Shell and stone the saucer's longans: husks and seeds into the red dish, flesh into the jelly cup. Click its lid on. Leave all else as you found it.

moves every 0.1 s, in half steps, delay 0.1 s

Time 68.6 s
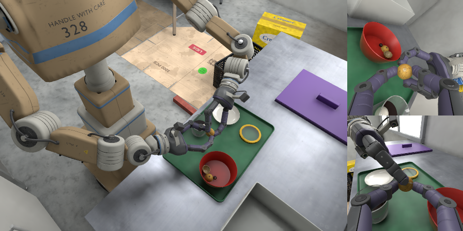C555 R526657345590524537538503408019t500482645i500518645e409629330 L529656346462535414435424498019t500518645i500482646e523619448

Rt500514495i500482493 L498494502t500486495i500520492
Rt500512496i500484494 L500492504t500488496i500518494
Rt500510497i500486495 L500492504t500490496i500515494
Rt500509497i500488496 L500492504t500491496i500514495
Rt500509497i500489496 L496496504t500494498i500510497
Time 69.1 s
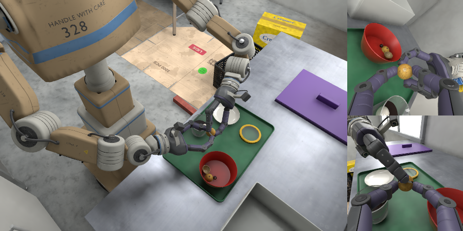C555 R526657345590524537538503408019t500482646i500518646e409629330 L530656347462535414435424498020t500518646i500482646e523618448

Rt500509497i500490497 L496500504
Rt500508497i500490497 L494502502t500493498
Ri500491497 L494502500
L496502502
Rt500507498 L498500502
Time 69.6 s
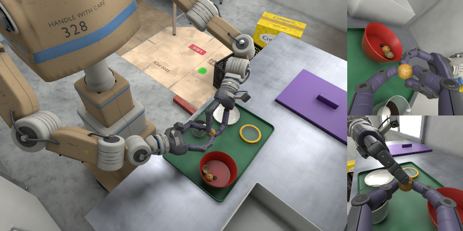C555 R526657344590524537538503407020t500482646i500519646e409629330 L530657347461534414435424498021t500519646i500482646e523617447

L498500504
hold
L496496504
L496490504
L498484506
